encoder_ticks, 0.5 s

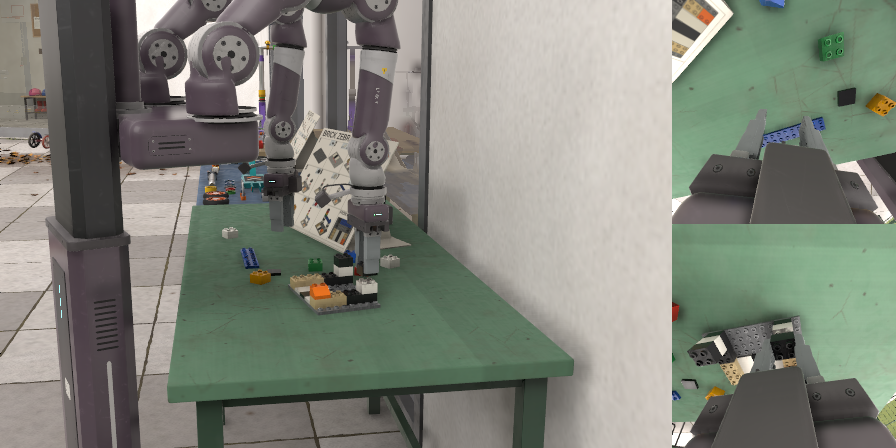R joints 7 42 42 102 3 -6 -1, 330 -222 80, -1 0 -100, -15 -99 1, 31. L joints -6 44 36 108 -5 -9 -39, 328 158 87, 1 -2 -100, -76 -65 0, 49. Torso joints 794. Base. Camera -423 -1460 480, 47 85 -22, 88 -48 0
2125,2531,2524,3214,2079,1975,2040,31,1981,2551,2459,3281,1991,1941,1608,49,794,0,0,2048

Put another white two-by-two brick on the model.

2124,2532,2526,3214,2080,1972,2039,0,2318,2588,2467,3225,2032,1955,1579,49,794,0,0,2048
